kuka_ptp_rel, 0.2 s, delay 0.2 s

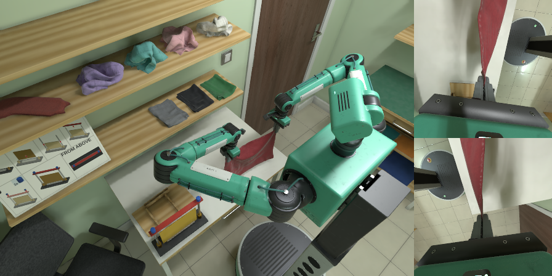R joints 94 52 -114 126 80 -72 -13, 441 -223 282, -1 0 -100, 100 -5 -1, 2. L joints 92 34 -110 119 81 -73 -8, 463 111 281, 1 1 -100, -100 7 -1, 2. Torso joints 802. Base. Camera -85 673 1405, 50 -39 -77, -63 -78 -1

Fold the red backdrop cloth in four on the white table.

R: PTP_REL {A1 -2.11, A2 -0.79, A3 -0.54, A4 -2.12, A5 -1.75, A6 1.50, A7 -0.52}
R: GRIP(0.0)
L: PTP_REL {A1 -1.88, A2 -0.62, A3 -0.70, A4 -2.13, A5 -1.63, A6 1.18, A7 -0.75}
L: GRIP(0.0)
